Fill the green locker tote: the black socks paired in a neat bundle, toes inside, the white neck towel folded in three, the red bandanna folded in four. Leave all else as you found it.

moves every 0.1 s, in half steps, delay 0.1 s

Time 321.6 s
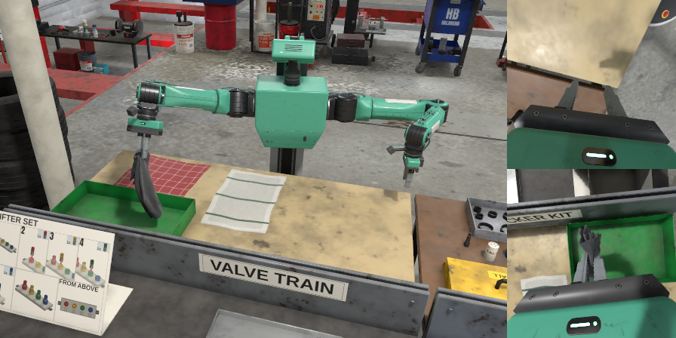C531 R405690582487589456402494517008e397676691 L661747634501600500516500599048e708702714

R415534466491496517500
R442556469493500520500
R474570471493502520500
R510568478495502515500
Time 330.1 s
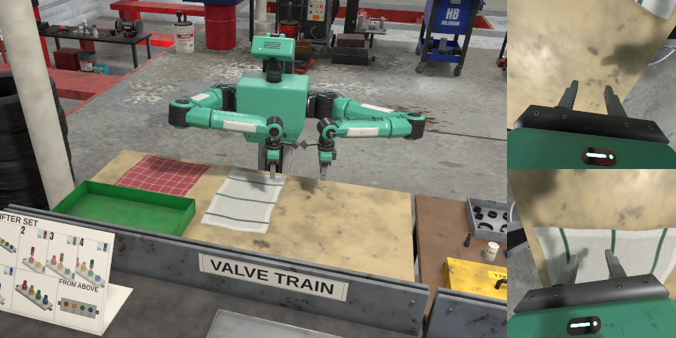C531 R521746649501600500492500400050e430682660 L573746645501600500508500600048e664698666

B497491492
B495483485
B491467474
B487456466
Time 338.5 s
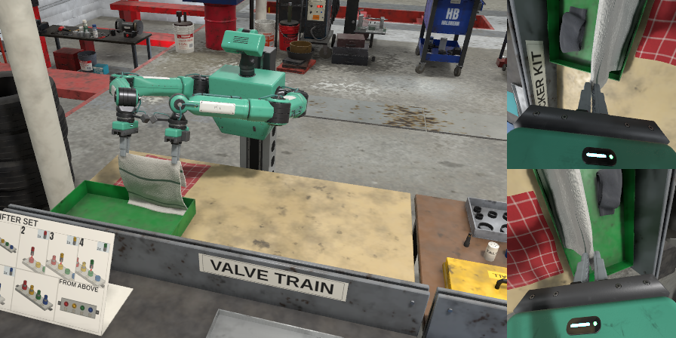C531 R382709616491594467474465410009e358678721 L432710602491594467526534590004e525673644

R486556445490500503500 L487556443490500503500
R486562445490500503500 L486562445489500502500
R487564447490500503500 L487564447489500502500
R488566449490500503500 L488566449490500503500
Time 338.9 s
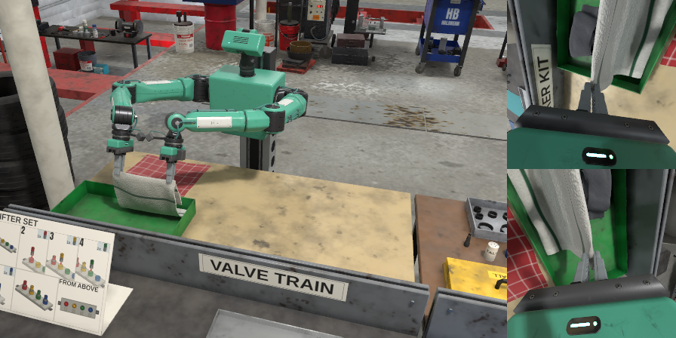C531 R378722602489591461475459412009e362685714 L428723589490591460526541588004e521681643

R488566452490500503500 L489566451491500505500
R491564461492500502500 L493564460493500504500
R497562479 L496562477
R504556511504500500500 L504556511503500498500e491528501
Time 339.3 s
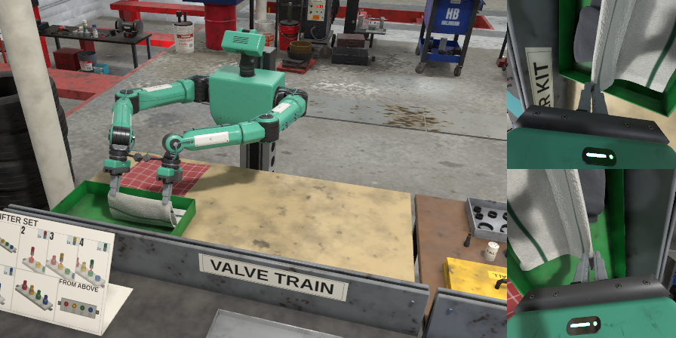C531 R375737591488589455476453415009e366693708 L425738578488589456525546585004e516691643

R513550541512500497500e491516508 L514550540510500497500e509520495
R518546559516500495500e484510516 L520546558514500496500e518520492
R521546567518500494500 L522548566519500496500
R521548567518500494500 L521550567518500494500
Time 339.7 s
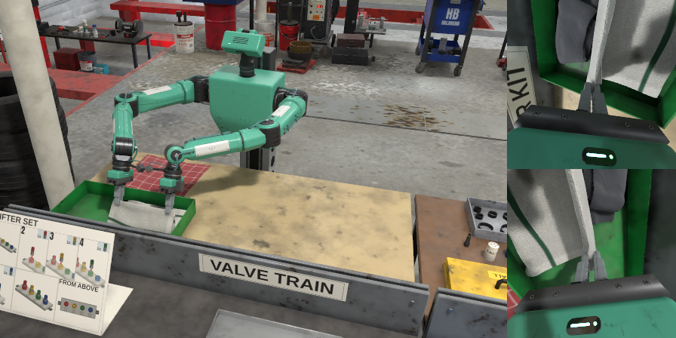C531 R377749598489591461475460412009e363697711 L427750584489591461526540588004e519696642

R519548563516500495500 L520548565516500495500
R518544559516500495500 L518542559516500495500
R518536554514502496500 L518538554516500495500
R515532549514502496500 L517534548514500496500
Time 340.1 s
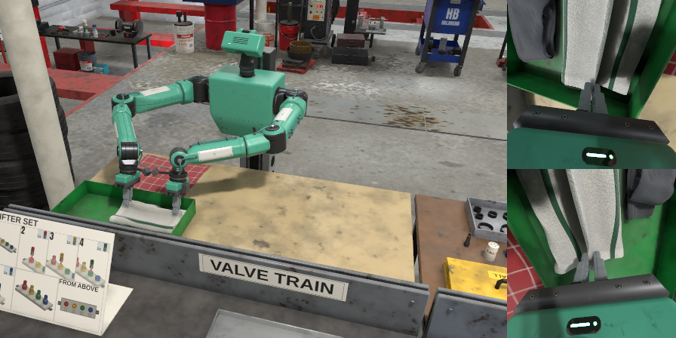C531 R380760611493596473474472408009e358700716 L430761598493596472527529592004e524701640

R513528541514500496500 L515528542512500497500e501514497
R508516525 L510516524508500498500
L505502509
L502498503502500499500
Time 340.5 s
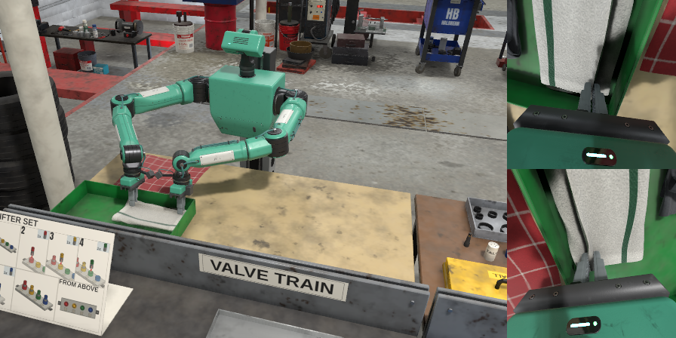C531 R383767620495598481473480406009e356703719 L433767606495598480527520594004e526704639

hold
R503498501
R503498501500500500513 L503498501500500500518
R503494501 L503496501
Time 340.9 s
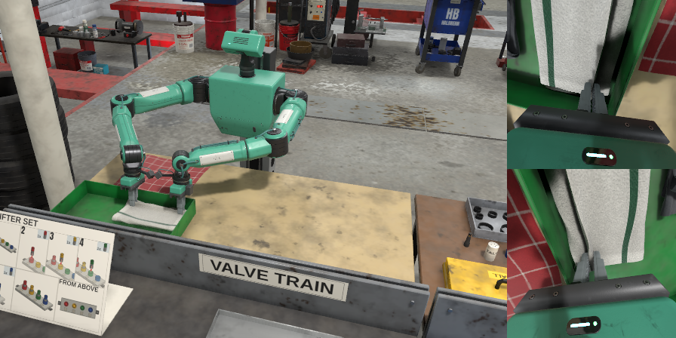C531 R383767620495598481473480406009e356703719 L433767606495598481527520594004e526704639

R501488502500500500508 L503488501501500502516
R502466503 L502466503
R504440507500500500513 L505442509500500500513
R512414521 L516416519
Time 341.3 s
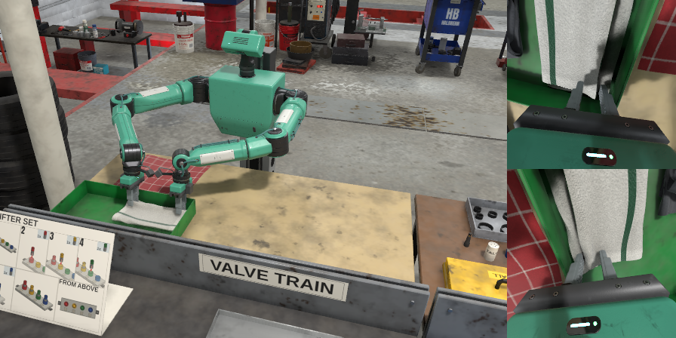C531 R382764620495598481473481406030e356701719 L433764606495598481527519594030e526702639

R521404539502500499504 L529404534502500499504e527450495
R537426571506502499500 L552426560506502499500e550460491
R551458598508504498500 L572458583508504498500e572480488
R556484611508504498500 L583486593508504498500e575494489
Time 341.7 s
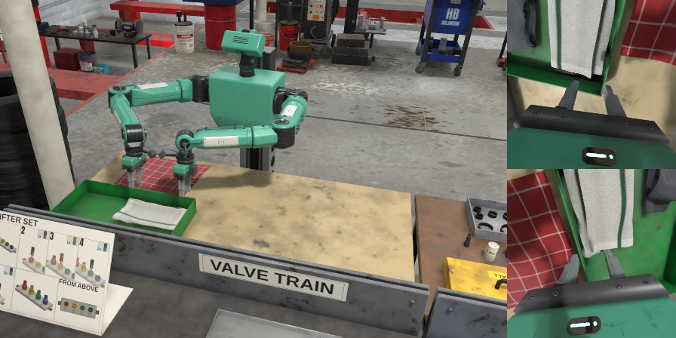C531 R387746629495598483472482406047e352693725 L439747614495598483528518594047e534693638

R558496614510504497500 L586498595510502497500e577498492
R558502614510504497500 L586504598510502497500e571504495
R558504614510504497500 L585506596510504497500e571506498
R559502616510504497500 L587506597511504496500
